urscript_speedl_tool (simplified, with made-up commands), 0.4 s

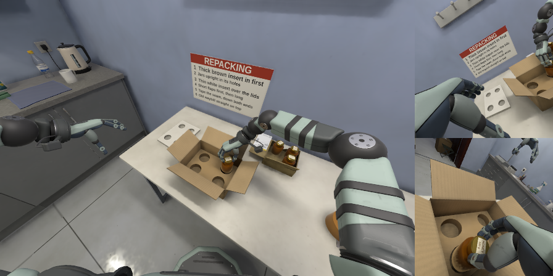R 96 527 368, -2 98 -21, -100 0 6, 32, tips 12 16 104, 19 59 105, 5 62 106, -8 37 47. L -321 348 327, 42 90 9, -36 25 -90, 81, tips 13 10 103, 18 -89 104, 3 -89 105, -11 -90 102. Base. Head 2 46. Camera 648, 0 72 69, 100 0 0

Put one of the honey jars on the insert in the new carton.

right: speedl(in_tool([-0.003, -0.001, 0.022, 0.00, -0.01, 0.00]), a=5)
right: rq_move(201)
right: set_thumb([0.000, 0.000, 0.000])
right: set_index([0.000, 0.000, 0.000])
right: set_middle([0.000, 0.000, 0.000])
right: set_ring([0.000, 0.000, 0.000])
left: speedl(in_tool([0.000, 0.000, 0.000, 0.00, 0.00, 0.00]), a=5)
left: rq_move(0)
left: set_thumb([0.000, 0.000, 0.000])
left: set_index([0.000, 0.000, 0.000])
left: set_middle([0.000, 0.000, 0.000])
left: set_ring([0.000, 0.000, 0.000])
set_base([0.000, 0.000, 0.000])
set_head([0.00, 0.00])
